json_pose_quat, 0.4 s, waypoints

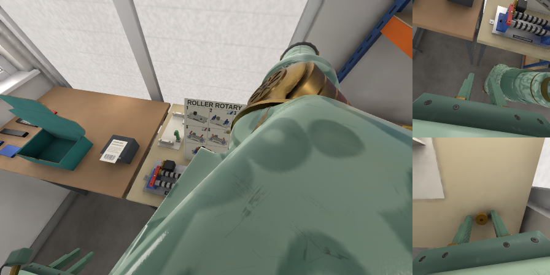R -9 -707 12, 0 0 -100, 54 -84 0, 42. L 338 144 154, 16 -45 -88, -94 -33 0, 32. Base. Head -60 55. Camera 61 -63 671, 29 -49 -82, -86 -50 0
{"right": {"position": [-0.009, -0.707, 0.012], "rotation": [0.001, 0.959, 0.283, -0.002], "gripper": 0.042}, "left": {"position": [0.338, 0.144, 0.154], "rotation": [0.142, 0.789, -0.561, 0.204], "gripper": 0.032}, "base": [0.000, 0.000, 0.000], "head": [-1.043, 0.962]}

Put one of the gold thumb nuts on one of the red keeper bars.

{"right": {"position": [-0.009, -0.707, 0.014], "rotation": [0.002, 0.959, 0.284, -0.002]}, "left": {"rotation": [0.142, 0.787, -0.564, 0.204]}}
